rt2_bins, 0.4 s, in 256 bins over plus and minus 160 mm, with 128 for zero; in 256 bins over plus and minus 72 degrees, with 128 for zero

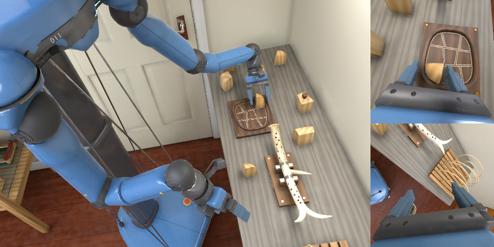R 481 -134 283, 50 10 -86, 86 -15 49, 94. L 406 504 53, 30 -49 -82, -90 -42 -8, 66. Base. Camera 627 -450 1130, -36 53 -77, 91 38 -17

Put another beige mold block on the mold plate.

0 128 128 128 128 128 128 0 126 131 132 128 128 128 75 128 128 128
